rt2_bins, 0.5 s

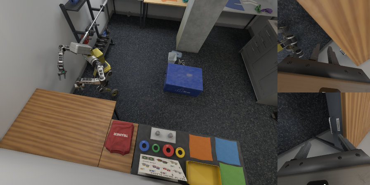R 533 -122 858, 50 38 -78, 63 46 63, 90. L 435 270 921, 26 -16 -95, 91 -30 30, 26. Base. Camera 436 1407 2361, -34 -34 -87, -73 68 2

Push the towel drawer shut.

0 111 120 146 122 137 126 46 128 128 128 128 128 128 194 128 128 128
